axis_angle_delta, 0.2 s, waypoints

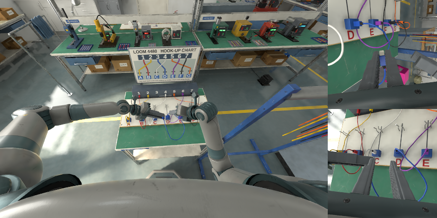R 502 -61 1021, 47 44 -76, 6 -88 -47, 32. L 517 13 963, 11 -83 -55, 15 -53 83, 13. Base. Head 0 54. Camera 128 1 1595, 58 0 -82, 0 -100 0

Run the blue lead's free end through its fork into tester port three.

right position: -1.5 1.8 -1.5; rotation: 0.99 0.16 0.02 1.7
left position: 1.7 -1.9 0.2; rotation: -0.41 -0.50 -0.76 6.8; gripper: 0.0
base: 0.0 0.0 0.0
head: -0.1 0.0
